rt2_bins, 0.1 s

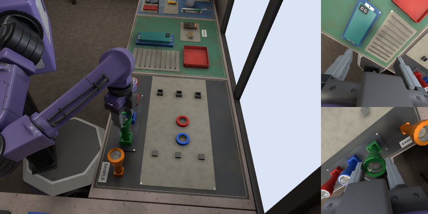R 299 -409 138, 0 0 -100, -74 -67 1, 48. L 581 82 230, 0 0 -100, 0 -100 0, 94. Base. Camera 224 -873 722, 26 60 -75, 94 -35 4

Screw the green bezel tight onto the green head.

0 128 128 125 128 128 128 142 128 128 128 128 128 128 0 128 128 128
